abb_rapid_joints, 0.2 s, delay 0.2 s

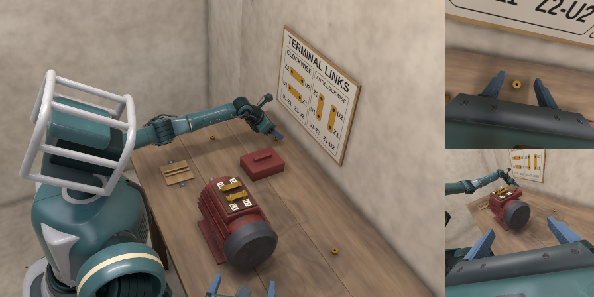R joints -38 49 69 138 -55 69 -39, 297 -291 229, 57 75 -34, 81 -58 7, 110. L joints 66 30 -46 44 -129 51 1, 756 360 48, 71 -3 -70, -5 -100 -1, 62. Torso joints 258. Base. Camera 37 -758 1074, 31 70 -65, 92 -40 0
T_ROB_R: MoveAbsJ [-38.2,49.3,68.7,138.3,-55.1,69.0,-38.9], vmax, fine, tool0;
T_ROB_R: g_MoveTo 110.0;
T_ROB_L: MoveAbsJ [66.5,30.0,-45.5,44.2,-128.6,50.5,1.2], vmax, fine, tool0;
T_ROB_L: g_MoveTo 61.8;
Set_torso [258.4];
Set_base [0.0,0.0,0.0];

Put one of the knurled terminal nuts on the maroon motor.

T_ROB_R: MoveAbsJ [-38.2,49.4,68.6,138.3,-55.1,68.9,-38.9], vmax, fine, tool0;
T_ROB_L: MoveAbsJ [65.8,29.4,-45.2,42.1,-127.2,49.0,-1.1], vmax, fine, tool0;
T_ROB_L: g_MoveTo 37.8;
